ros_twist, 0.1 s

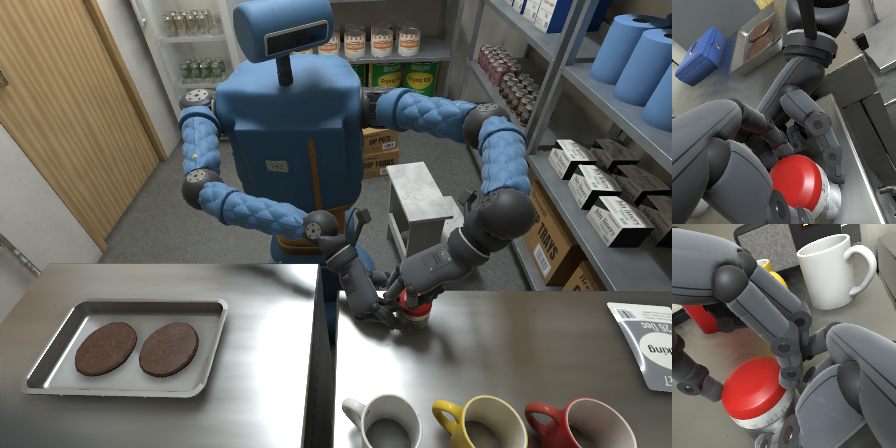R 652 270 22, 3 82 -57, 99 -9 -7, 35, tips 17 12 123, 27 82 125, 6 45 63, -14 43 56. L 652 285 65, 0 -1 -100, -25 97 -1, 51, tips 18 -11 123, 26 -79 125, 6 -80 124, -13 -41 62. Camera 1009 182 600, -71 -6 -70, -4 100 -5

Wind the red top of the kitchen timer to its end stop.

right_twist: {linear: {x: 0.000, y: 0.000, z: 0.000}, angular: {x: 0.00, y: 0.00, z: 0.00}}
right_gripper: {position: 0.020}
right_thumb: {thumb_x: 0.000, thumb_y: 0.000, thumb_z: 0.000}
right_index: {index_x: 0.000, index_y: 0.000, index_z: 0.000}
right_middle: {middle_x: 0.000, middle_y: 0.000, middle_z: 0.000}
right_ring: {ring_x: 0.000, ring_y: 0.000, ring_z: 0.000}
left_twist: {linear: {x: -0.003, y: 0.003, z: 0.007}, angular: {x: 0.00, y: 0.00, z: 0.00}}
left_gripper: {position: 0.037}
left_thumb: {thumb_x: 0.003, thumb_y: 0.020, thumb_z: 0.006}
left_index: {index_x: 0.000, index_y: 0.000, index_z: 0.000}
left_middle: {middle_x: 0.000, middle_y: 0.000, middle_z: 0.000}
left_ring: {ring_x: 0.000, ring_y: 0.000, ring_z: 0.000}
